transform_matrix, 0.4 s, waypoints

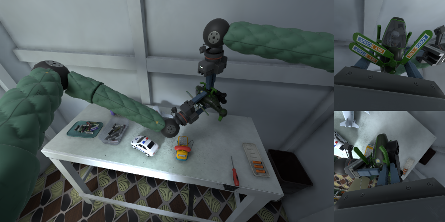R 709 -88 382, 8 -10 -99, 64 -76 13, 8. L 688 -76 317, 59 -70 41, -29 29 91, 81. Base. Head 9 39. Camera 149 13 680, 76 13 -64, 16 -99 0
right matrix: 0.767 0.637 0.077 0.709 0.641 -0.761 -0.100 -0.088 -0.005 0.126 -0.992 0.382; gripper: 0.008
left matrix: 0.757 -0.289 0.586 0.688 0.653 0.287 -0.701 -0.076 0.034 0.913 0.406 0.317; gripper: 0.081
base: 0.000 0.000 0.000
head: 0.164 0.681

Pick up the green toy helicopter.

right matrix: 0.767 0.637 0.077 0.709 0.641 -0.761 -0.101 -0.087 -0.005 0.127 -0.992 0.384; gripper: 0.000
left matrix: 0.756 -0.287 0.588 0.699 0.653 0.287 -0.701 -0.083 0.033 0.914 0.405 0.324
